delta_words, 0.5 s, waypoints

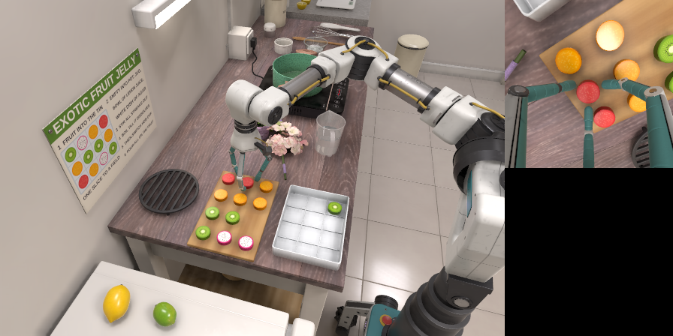R -20 777 755, 0 100 1, -97 0 -24, 48, tips 0 -30 199, 26 15 200, -27 15 200. Base. Camera 808, 0 69 72, 100 0 0

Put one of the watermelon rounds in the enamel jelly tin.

R down 5 tipnear 1 close 10t500504500i495497500m505498500
